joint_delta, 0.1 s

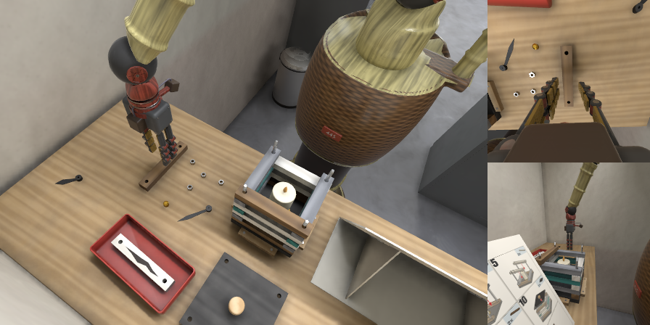R joints 31 34 34 75 0 36 -37, 568 -327 76, -1 1 -100, 10 -100 -1, 44. Torso joints 361. Base. Camera 813 65 695, -48 -27 -83, -60 80 8

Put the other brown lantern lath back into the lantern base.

R499513506495497482503500 B500500500
